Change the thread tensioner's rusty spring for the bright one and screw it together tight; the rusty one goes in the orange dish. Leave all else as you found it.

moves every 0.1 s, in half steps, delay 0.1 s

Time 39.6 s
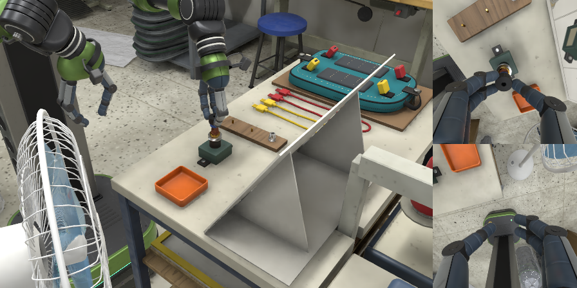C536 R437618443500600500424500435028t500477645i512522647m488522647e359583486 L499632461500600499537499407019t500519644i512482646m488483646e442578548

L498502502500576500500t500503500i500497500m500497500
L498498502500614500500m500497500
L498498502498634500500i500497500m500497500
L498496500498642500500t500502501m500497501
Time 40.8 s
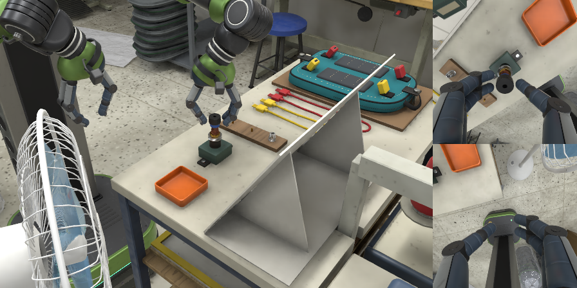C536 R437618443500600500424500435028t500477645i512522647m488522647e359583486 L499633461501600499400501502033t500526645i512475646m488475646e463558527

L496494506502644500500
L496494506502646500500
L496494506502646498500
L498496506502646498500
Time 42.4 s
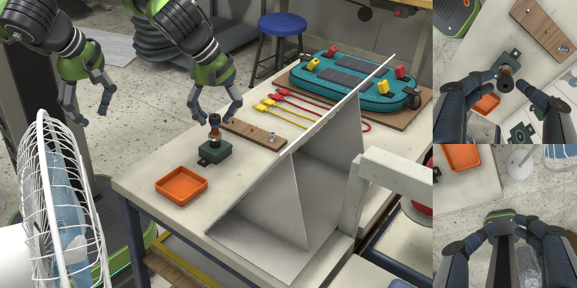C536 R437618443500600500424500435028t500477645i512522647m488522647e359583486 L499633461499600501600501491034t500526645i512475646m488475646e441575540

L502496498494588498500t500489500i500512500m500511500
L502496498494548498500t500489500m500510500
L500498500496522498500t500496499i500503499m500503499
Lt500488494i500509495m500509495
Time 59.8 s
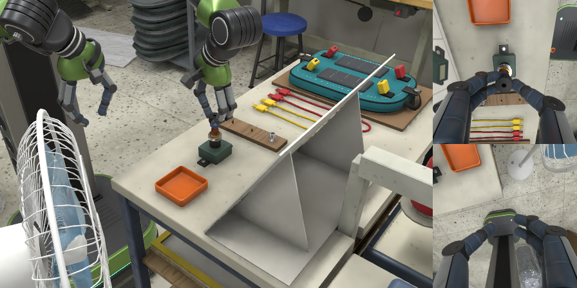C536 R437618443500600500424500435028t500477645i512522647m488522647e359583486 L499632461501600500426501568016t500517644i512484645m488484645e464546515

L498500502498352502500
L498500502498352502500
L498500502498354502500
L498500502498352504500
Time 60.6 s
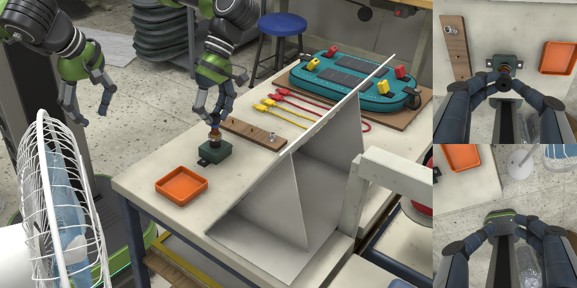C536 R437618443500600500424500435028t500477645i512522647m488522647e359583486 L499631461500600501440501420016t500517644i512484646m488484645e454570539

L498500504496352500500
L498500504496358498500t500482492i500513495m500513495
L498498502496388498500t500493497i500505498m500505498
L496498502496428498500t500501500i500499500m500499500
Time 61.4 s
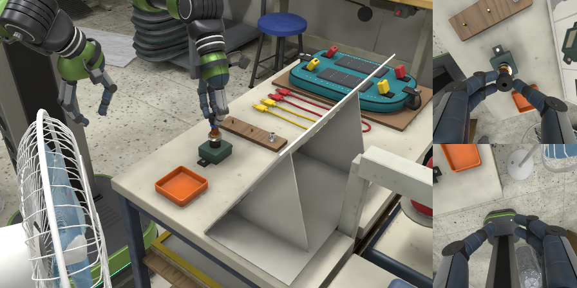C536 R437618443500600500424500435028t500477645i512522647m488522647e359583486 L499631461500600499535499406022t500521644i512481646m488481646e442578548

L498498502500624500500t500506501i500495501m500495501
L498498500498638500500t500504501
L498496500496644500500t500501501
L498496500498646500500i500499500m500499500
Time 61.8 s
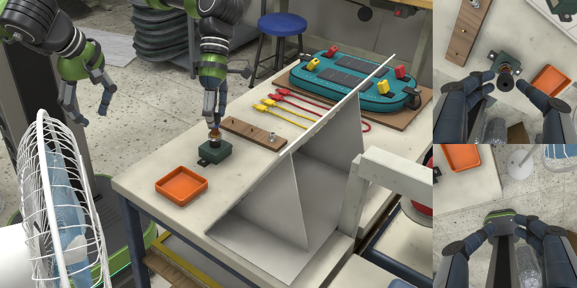C536 R437618443500600500424500435028t500477645i512522647m488522647e359583486 L499632461500600501468501405033t500527645i512476647m488476647e448575545

L498496500498646502500
L498496502500644502500
L498496502500644502500
L496494504502644502500
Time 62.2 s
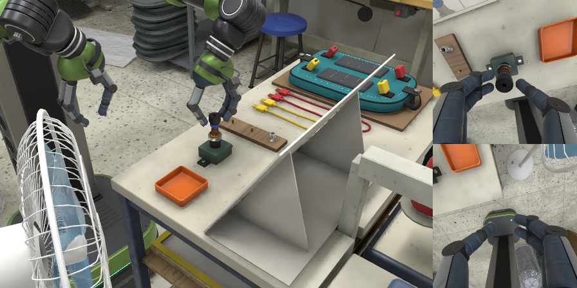C536 R437618443500600500424500435028t500477645i512522647m488522647e359583486 L499632461501600499408501460033t500526646i512475647m488475646e457567535

L496494504502644502500
L496494504502644500500
L496496504502644500500
L496496504502644500500
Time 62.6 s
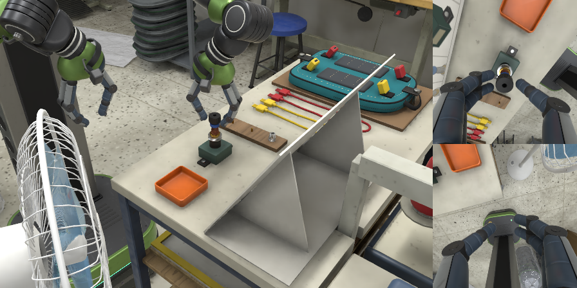C536 R437618443500600500424500435028t500477645i512522647m488522647e359583486 L499632461500600499408501540033t500526646i512475647m488475646e464554522

L498496506502646500500
L498496506502646498500
L498496506502646498500
L498496506502640496500t500496500i500503500m500503500
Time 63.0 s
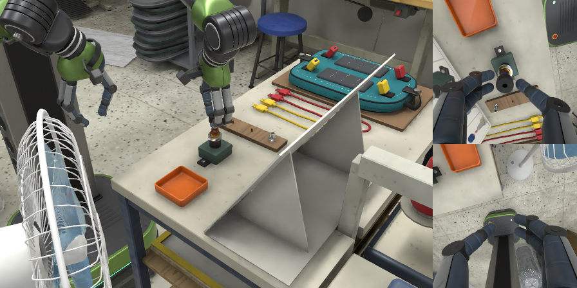C536 R437618443500600500424500435028t500477645i512522647m488522647e359583486 L499632461499600499458501591033t500526646i512475647m488475646e462547514

L498496506502610496500t500488500i500512500m500511500
L500496506502572496500t500495498i500504499m500504499
L500498504502536496500t500498500i500502500m500501500
Lt500499500i500503500m500501500
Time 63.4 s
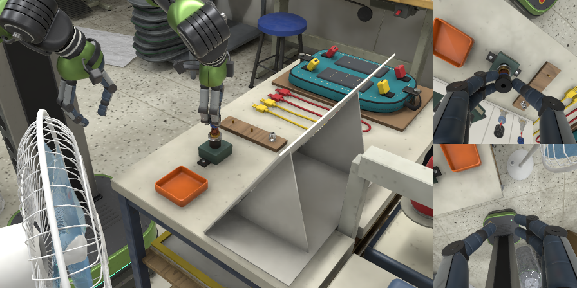C536 R437618443500600500424500435028t500477645i512522647m488522647e359583486 L499631462500600500526500597021t500519645i512481646m488480646e454556518

L500498502500506498500t500489497i500509498m500509498
Lt500480492i500515495m500516495
Lt500482492m500514495
Lm500514495
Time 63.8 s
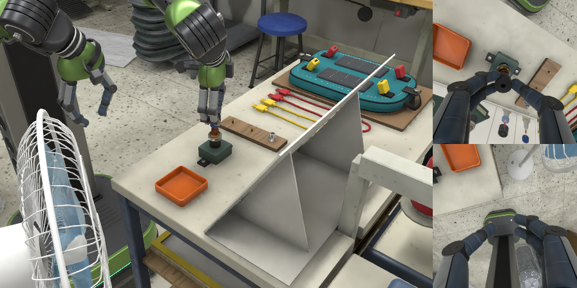C536 R437618443500600500424500435028t500477645i512522647m488522647e359583486 L499632462500600501530499595017t500517645i512484646m488482646e453557519

L498498500500480500500t500484493i500513495
L498498500500440500500
L498498500500402500500
L498496502500378500500t500481492i500514495m500516495
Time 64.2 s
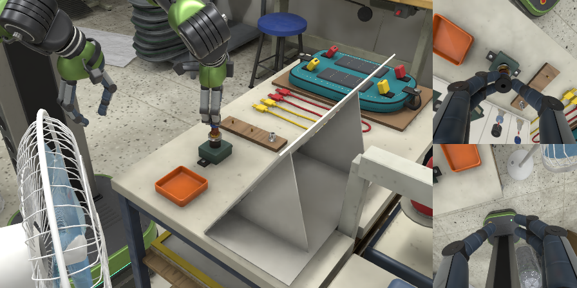C536 R437618443500600500424500435028t500477645i512522647m488522647e359583486 L499632462500600500520500598016t500517645i512484646m488482646e454555518

L498496502500368500500t500478490i500516494m500517494
L498496502500366502500t500476489i500517493m500519493
L500496504500364502500
L500496504500364502500
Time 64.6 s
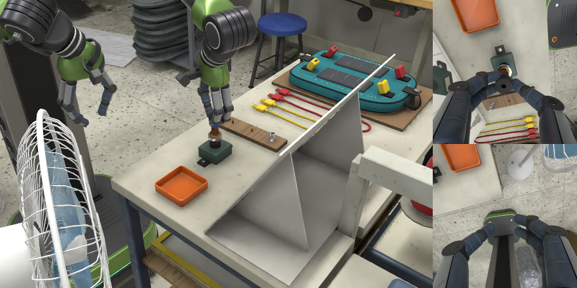C536 R437618443500600500424500435028t500477645i512522647m488522647e359583486 L499632461501600500443500582016t500517645i512485646m488483646e462546514

L498496504500364502500
L498496504498364502500
L498496504498366502500
L498496504498366502500
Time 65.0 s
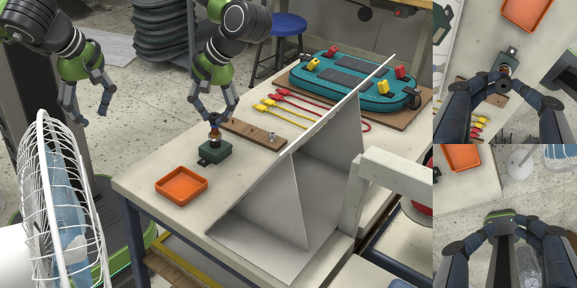C536 R437618443500600500424500435028t500477645i512522647m488522647e359583486 L499632461501600500402501519016t500517645i512485646m488483646e464553522

L498496504498364502500
L498496504498364502500
L498496504498362502500
L498496504498360502500
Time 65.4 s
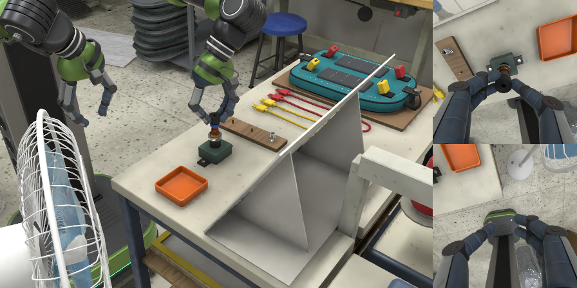C536 R437618443500600500424500435028t500477645i512522647m488522647e359583486 L499632461501600501416501446016t500517645i512485646m488483646e458566534

L498494504496356502500
L498494504496354500500
L496494504496370500500
L496496502496408500500
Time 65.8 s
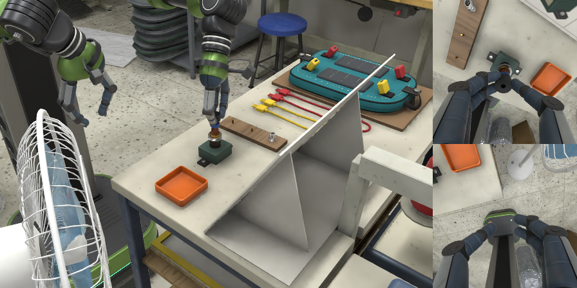C536 R437618443500600500424500435028t500477645i512522647m488522647e359583486 L499631461500600501472501404016t500517645i512485646m488483646e449575544

L498498500496446498500
L500498498498476498500
Lt500482492i500513495m500516493
Lt500484493i500511496m500514494
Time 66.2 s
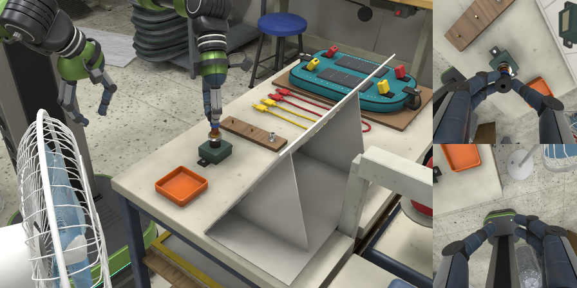C536 R437618443500600500424500435028t500477645i512522647m488522647e359583486 L499631461500600499514499401016t500516644i512485646m488483647e444577548

L498498502
hold
R500498504i500499500m500499500 L498496504
R510500506 L498486504
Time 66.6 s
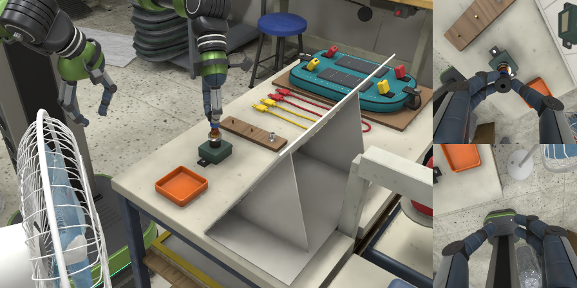C536 R437618443500600500424500435028t500477645i512522647m488522647e359583486 L499631461501600499515499401016t500517644i512484646m488482646e444577548

R526502509 L500474504
R548504516 L512460514
R569504522 L527454527
R593506529 L550462550
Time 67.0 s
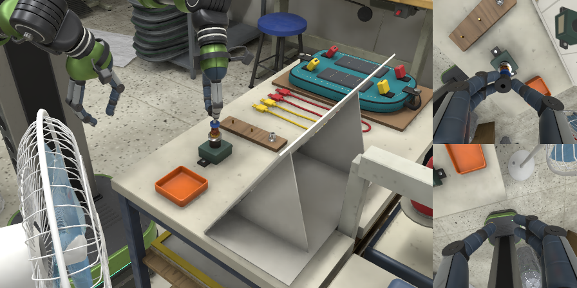C536 R442619445500600500424500435027t500477645i512521647m488521647e361582485 L500626462501600499515499401016t500516644i512484646m488482646e444578548

R611506534 L570478570
R621508538 L583492585
R623508540 L587500587
R625508538 L572528574
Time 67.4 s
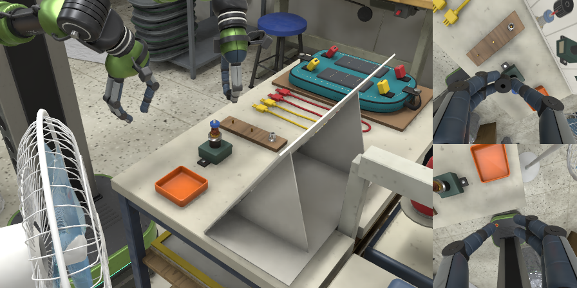C536 R461620450499600500424500435027t500477645i512521647m488521647e372579482 L512623473500600499515499401016t500516644i512484646m488482646e447578551

R623508538 L552560556
R623508536 L529584533
R621508536 L512590514
R611510534 L502576506i500513495m500516494
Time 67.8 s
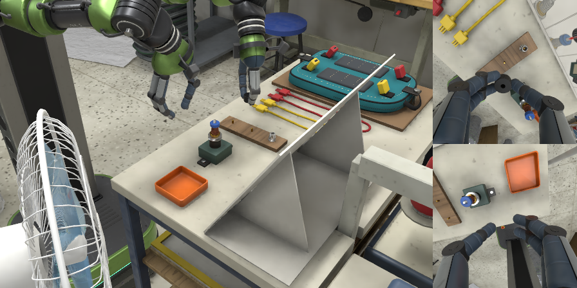C536 R479622455499600500424499435027t500477645i512521647m488521647e387571480 L520631481500600499514499401016t500516644i512484646m488482646e450577554

R597514531 L498556502t500481492i500515494m500518493
R571518522 L498532502t500482492
R544522513 Lt500485494i500512495m500515494
R518518507
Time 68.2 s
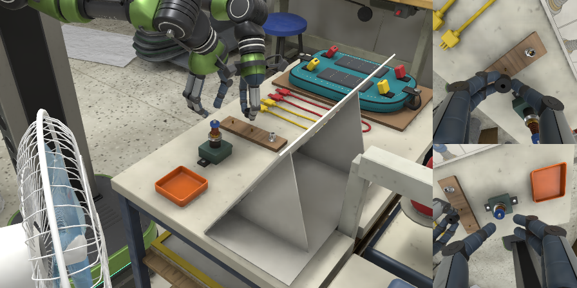C536 R498625461499600500424499435027t500477645i512521647m488521647e402560479 L521642482500600499514499401016t500516644i512484646m488482646e451577554

R504510502
L496498500
hold
hold
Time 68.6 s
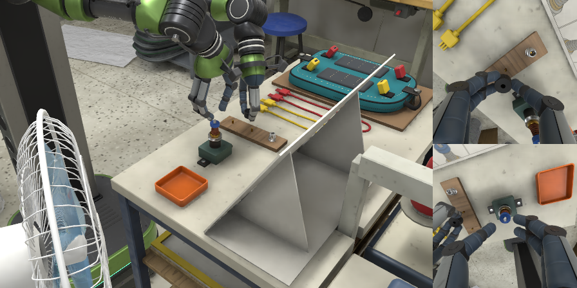C536 R499627461500600500424500435027t500477645i512521647m488521647e405558478 L521642482500600499514499401016t500517644i512484646m488482646e451577554

hold
hold
L498498498
R494498500
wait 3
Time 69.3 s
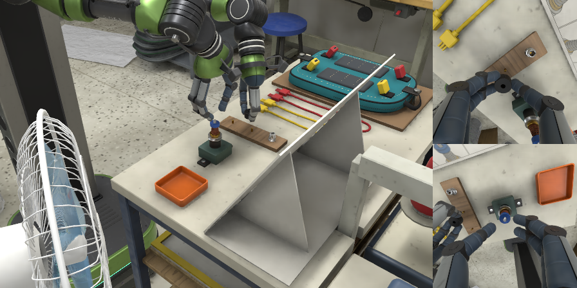C536 R499627461500600500424500435027t500477645i512521647m488521647e405558478 L521642481500600499515499401016t500517644i512484646m488482646e451577554

R498502500 L500506500
R498508500 L502514500t500488496i500510496m500513495
R498516502 L504522498t500490497i500509497m500511496
R498524502500502500500 L506526498t500491497i500507497m500510496
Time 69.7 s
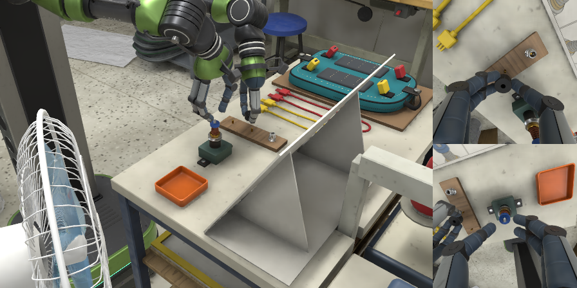C536 R499628461500600500424500435027t500477645i512521647m488521647e405558478 L521644481500600499515499401016t500517645i512484646m488482646e451577553

R498528502 L504530498t500491497i500506498
R498528502 L502532500500498500500t500492497m500508497
R498524500 L500530500t500493498i500505499
R498518500 L498524500
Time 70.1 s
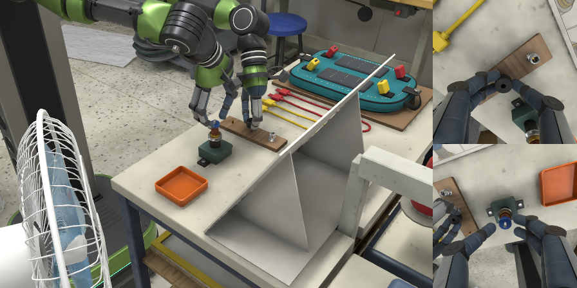C536 R499633461500600500424500435027t500477645i512521647m488521647e406556478 L523649481500600499515499401017t500518645i512484646m488482646e453576552

L498516500
Lm500507498
Lt500493498
Rt500504500i500496500m500496500 L496498502t500495499i500503499m500505499
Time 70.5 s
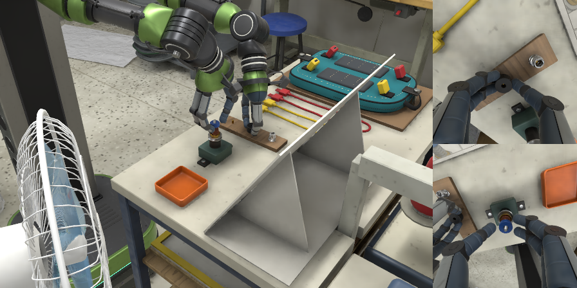C536 R500635461500600500424500435027t500477645i512521647m488521647e407555478 L523652481500600499515499401018t500518645i512484646m488482646e454575552

Rt500505500i500495500m500495500 Lt500498500i500501500m500502500
Rt500505500i500495500m500495500 Lt500501500i500499500m500499500
Rt500505500i500495500m500495500 Lt500502500i500498500m500498500
Rt500505500i500495500m500495500 Lt500503500i500497500m500497500
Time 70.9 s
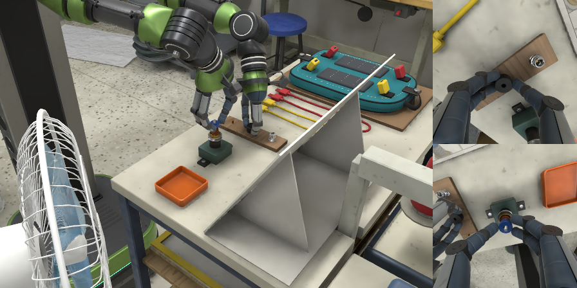C536 R500635461500600500424500435017t500482645i512517647m488517647e407555478 L523652481500600499515499401020t500519646i512483647m488481647e454576552

Rt500505500i500495500m500495500 Lt500504500i500495500m500496500
Rt500501499i500499499m500499499 Lt500505500i500494500m500495500
Rt500505498i500496498m500496498
Rt500509496i500493497m500493497 Lt500501500
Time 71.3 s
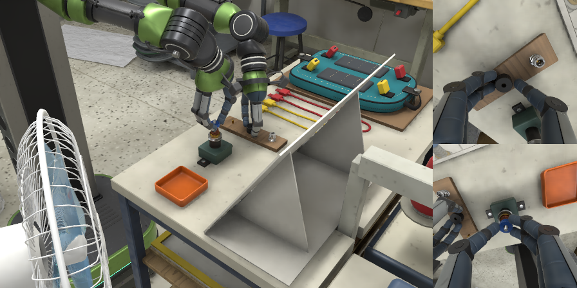C536 R500635461500600500424500435014t500484646i512514647m488514647e407555478 L523652481500600499515499401029t500524646i512478647m488477646e454576552

Rt500511496i500492497m500492497 Li500499500
R496496502t500510496i500492497 L498496500t500497500i500502500m500503500
R496484500 L498484500t500495498i500503499
R496468500 L498468500t500491497i500506498m500506498
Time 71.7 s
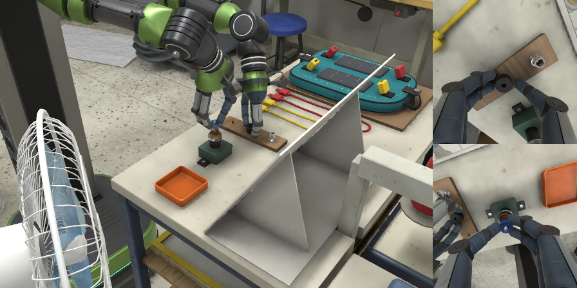C536 R500635461500600500424500435011t500485645i512514646m488513646e407555478 L523652481500600499515499401028t500523646i512478646m488477647e454576552

R492444500 L496442500t500490497i500508498m500508498
R484428497 L496420500t500503501i500499501m500500501
R456424489 L490398496
R425436480 L482386487
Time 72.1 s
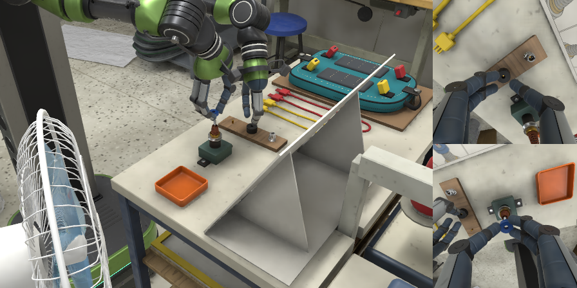C536 R499626461500600500424500435011t500486645i512514646m488513646e404558479 L523643481500600499515499401019t500518644i512482646m488481646e452576553

R397456471 L461394469502500500500
R381478466 L440410448m500499500
R373490464 L420442429
R371498464 L411470419
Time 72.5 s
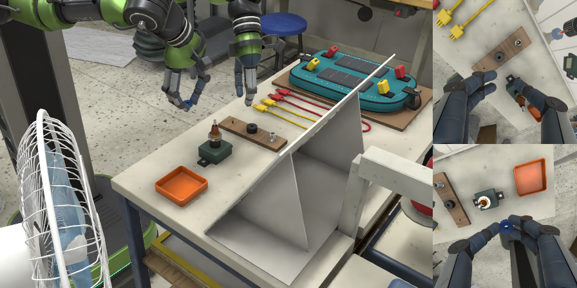C536 R483619456501600500424500435011t500486645i512514646m488513646e392569480 L516626475501600499515499401026t500522645i512479646m488479647e450577552

R371498466 L410492421
R373498466 L420504429
R373498466 L442516450
R375498466 L465522471
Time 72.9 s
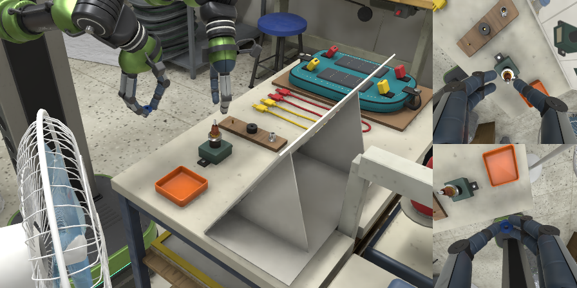C536 R462619450501600500424500435011t500486645i512514646m488513646e376577482 L502625463500600500515500401026t500522645i512479646m488479647e446577548

R385500468 L482520487
R399500473
R421500477 L498504502500500500500
R442498484
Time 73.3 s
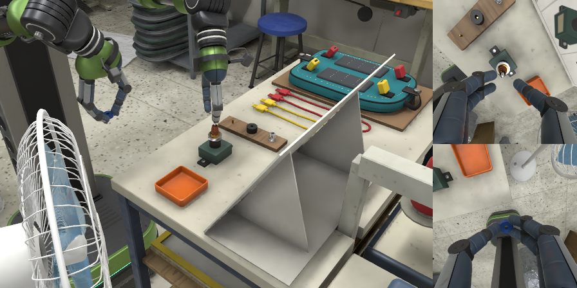C536 R443619445501600500424500435011t500486645i512514646m488513646e363582485 L499628460500600500515500401026t500522645i512479646m488479647e444577547

R466498491
L500498502
hold
hold
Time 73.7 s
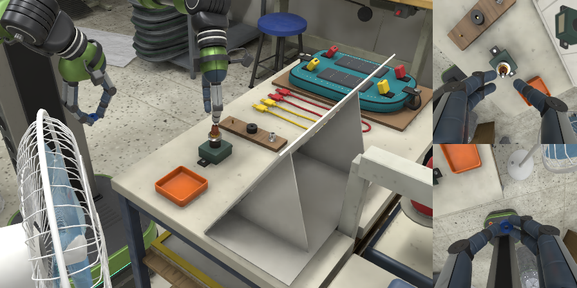C536 R438619443500600500424500435011t500486645i512514646m488513646e359583486 L499628460500600500515500401026t500522645i512479646m488479647e444577547

R498498502
hold
L498504502t500499500i500501500m500502499
L498514502t500496499i500504499m500505499
L498530502t500499500i500501500m500502500
L498544502500502500500t500496499i500504499m500504499
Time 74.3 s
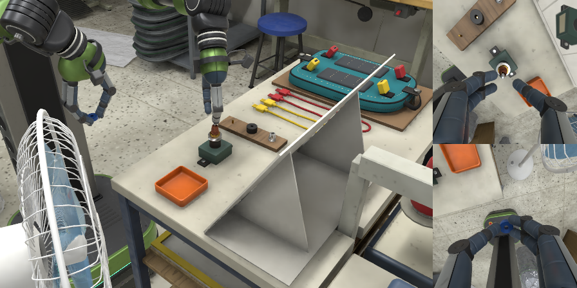C536 R438619443500600500424500435011t500486645i512514646m488513646e359583486 L499629460500600500515500401023t500521645i512480646m488481646e444577547

L498548502t500500501i500501500m500501500
L498544502t500496499i500503499m500503499
L500532502t500501501i500498501m500498501
Li500498501
